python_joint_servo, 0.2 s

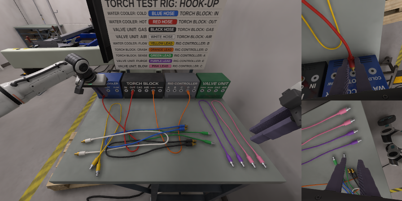R joints 125 88 -105 126 107 -95 -18, 339 -341 182, 11 17 -98, -84 53 0, 27. L joints 81 36 -76 70 66 -73 33, 685 262 91, 44 -1 -90, 2 100 -1, 14. Torso joints 372. Base. Head -2 41. Camera 155 -2 490, 76 -2 -65, -3 -100 0
right.servo_j([2.187, 1.544, -1.828, 2.198, 1.860, -1.658, -0.312])
right.gripper.move(0.027)
left.servo_j([1.405, 0.635, -1.323, 1.225, 1.157, -1.271, 0.573])
left.gripper.move(0.014)
torso.move(0.372)
base.move(0.000, 0.000, 0.000)
head.move(-0.027, 0.710)

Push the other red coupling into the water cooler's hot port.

left.servo_j([1.393, 0.569, -1.317, 1.089, 1.158, -1.219, 0.488])
left.gripper.move(0.000)
